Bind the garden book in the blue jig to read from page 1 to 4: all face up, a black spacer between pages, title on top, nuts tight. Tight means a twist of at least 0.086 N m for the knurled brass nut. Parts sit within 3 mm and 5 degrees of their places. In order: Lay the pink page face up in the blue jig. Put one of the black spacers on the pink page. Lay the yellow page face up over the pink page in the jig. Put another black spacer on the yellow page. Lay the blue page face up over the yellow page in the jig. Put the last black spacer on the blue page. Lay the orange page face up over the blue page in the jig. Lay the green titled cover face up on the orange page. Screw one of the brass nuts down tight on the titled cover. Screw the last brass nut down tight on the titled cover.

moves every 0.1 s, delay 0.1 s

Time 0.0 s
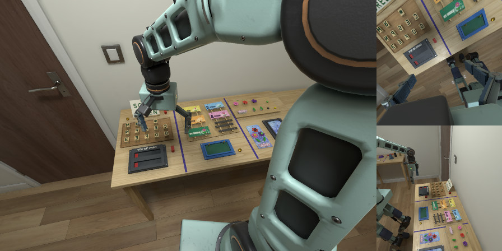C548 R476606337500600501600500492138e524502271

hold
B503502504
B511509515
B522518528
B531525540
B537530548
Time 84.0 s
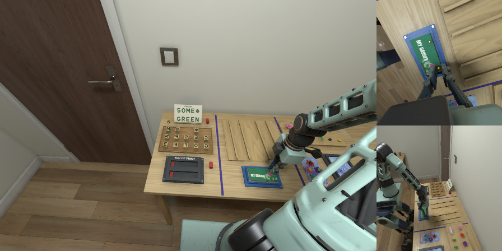C548 R590658326500600500534500594015e573515280

R500500500500559500500
R500500500500559500500
R500500500499559500500
R500501500499559500500
R500501500500559500500
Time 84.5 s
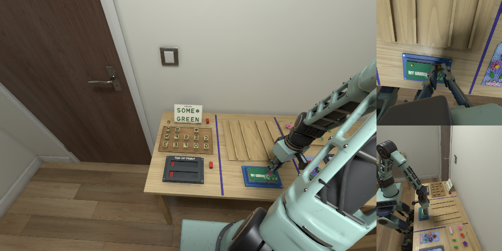C548 R590658326500600500600500500015e565514286

R500500500500559500500
R500501500499559500500
R500501500499559500500
R500501500500558500500
R500501500500559500500
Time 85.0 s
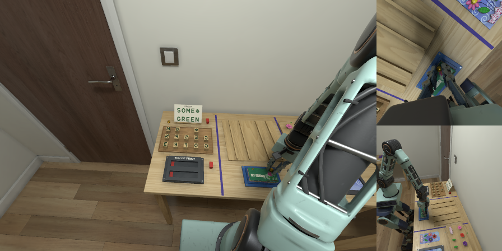C548 R590658327500600501543500410015e557514292

R500501500499559500500
R500501500499558500500
R500501499500559500500
R500501499500559500500e489503509
R500501499499555500500
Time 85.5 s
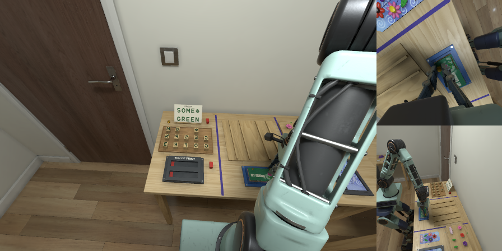C548 R590658326500600501439501421015e550515298

R500501500499545500500
R500501500499537500500
R500501499499533500500
R500501499500527500500
R500501499500519500500
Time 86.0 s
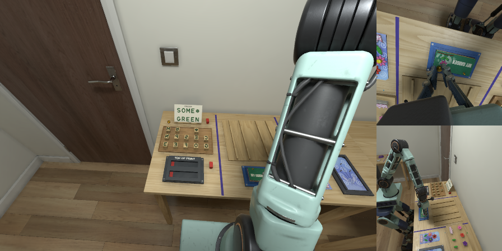C548 R590658326500600501405500469015e545516302

R500501500499512500500
R500501500499509500500
R500501499500509500500
R500501499500510500500
R500501499500510500500
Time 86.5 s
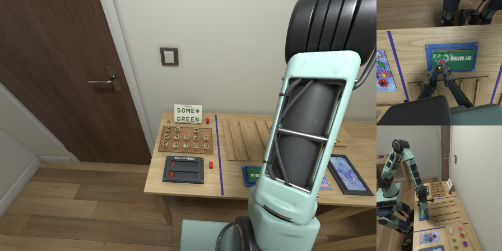C548 R590658326500600501401500488015e543517304

R500501499499510500500
R500501500499510500500
R500501499500510500500
R500501499500510500500
R500500500500498500500
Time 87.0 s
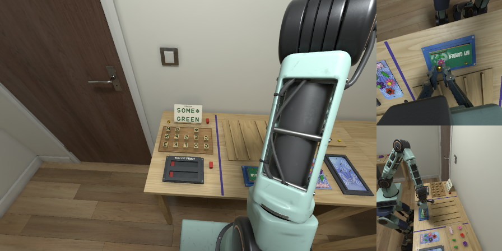C548 R590658326500600501400500507015e541518305

hold
hold
hold
hold
R500500500499522500500
R500500500499541500500
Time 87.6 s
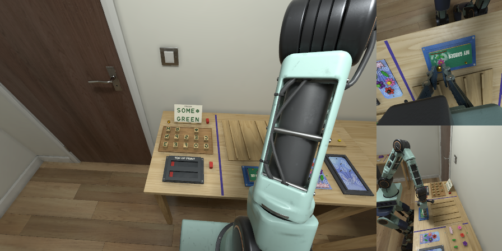C548 R590658326500600500403500523015e540518305

R500500500500531500500
hold
R500500500500503500500
hold
hold
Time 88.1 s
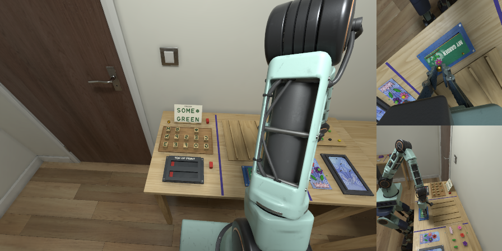C548 R590658326500600500409500541015e538520307

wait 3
R499500500
hold
hold
R500500500500500500500
hold
R500500500500508500500
R500500500500521500500
R500500500500523500500
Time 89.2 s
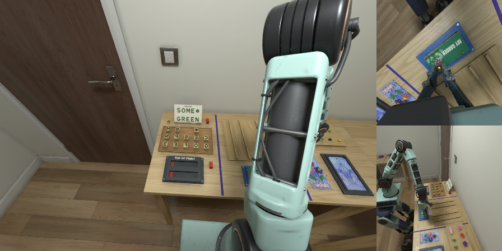C548 R590658326500600500415500553016e537520308

R500500500500512500500
hold
R500500500500501500500
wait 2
R500500500500500500511
hold
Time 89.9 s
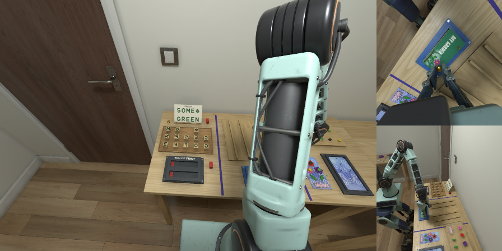C548 R590658326500600500422500562016e536521309

hold
hold
R500497500
R500490500
R496483503500497500500
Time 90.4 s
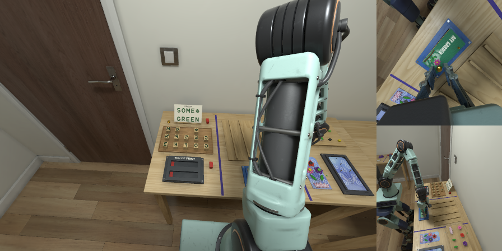C548 R590656326500600501422499562027e535520308

R489479507500492500500
R480483511500479500500
R473492514499462500500
R467498518499451500500
R464500521500447500500
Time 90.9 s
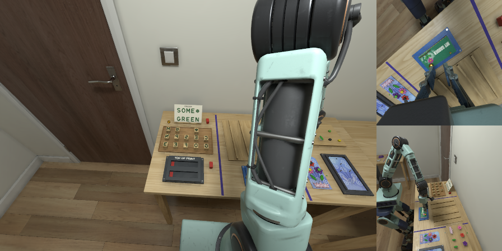C548 R580649332500600500403500524027e529514300

R461500522501447501500
R460500522500447501500
R460501522500447501500
R460501522500447501500
R463500522501449501500
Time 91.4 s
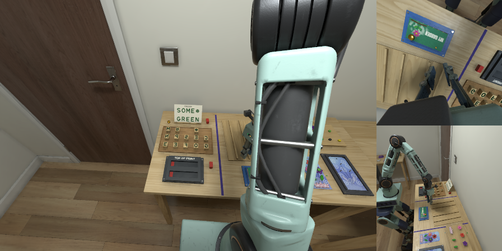C548 R556650345500600499435500424027e526513298

R463500521501448501500
R463500521500447501500
R463500521500447501500
R464500521500448501500
R465500520500448501500
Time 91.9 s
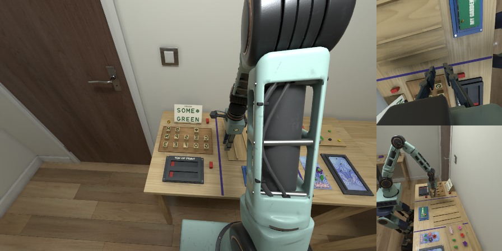C548 R538650356501600499520499402027e524514300

R466501519500448501500
R467500520500448501500
R467500520500447501500
R468500519500447502500
R469500518500448502500
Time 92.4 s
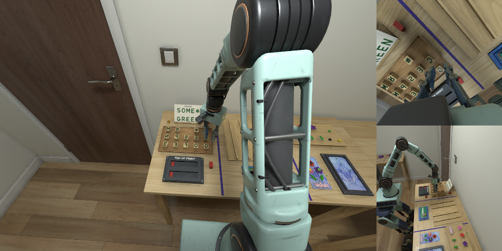C548 R519650367501600499593499463027e524518306

R470500518501447501500
R470501518501447501500
R471500517500448501500
R473500517500448501503
R474501517500447501500
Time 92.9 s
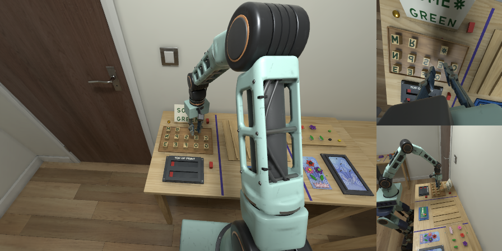C548 R502650378501600499575500566027e525525314

R473501517500448501500
R470500519501450501500
R465500523501459501500
R459500528500472500500
R458501532500480500500
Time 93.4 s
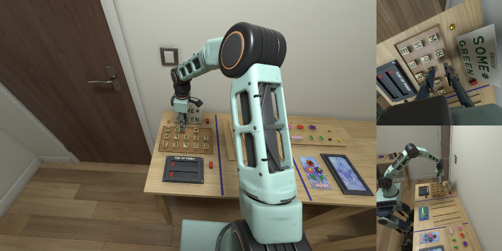C548 R486650388500600499508501600030e522537324

R459501537501477501500
R468505536501472501500
R480511533501470501500
R489516524501477501500
R496517513501489501500
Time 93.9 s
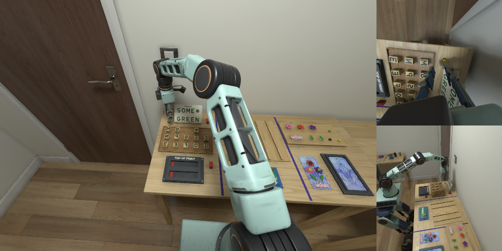C548 R469654406500600499458501591030e512561334

R499512505
R500505502501500500500
hold
hold
hold
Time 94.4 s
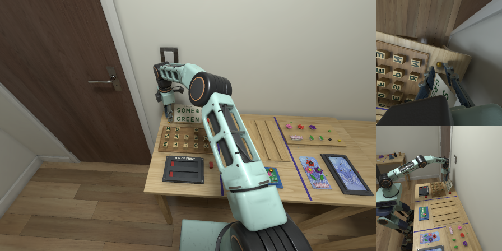C548 R469657408500600499456501590030e511563335

R499502499
R498505498501500500497
R498511499
R499515500
R499514500
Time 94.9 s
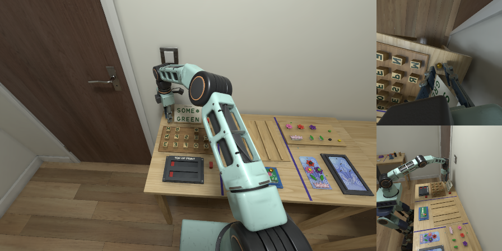C548 R468662407500600500456500590027e511565335

R499509500500500500480
R500505500
hold
hold
R500500500
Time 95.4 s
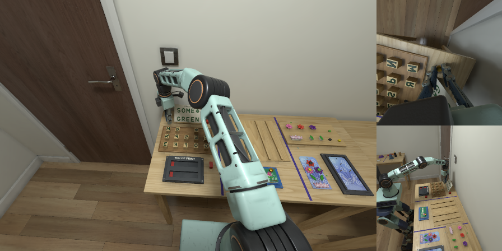C548 R468664407500600500456500590016e510566336

R500494500
R500485500
R502472499
R506464495500499500500
R519468485500495500500
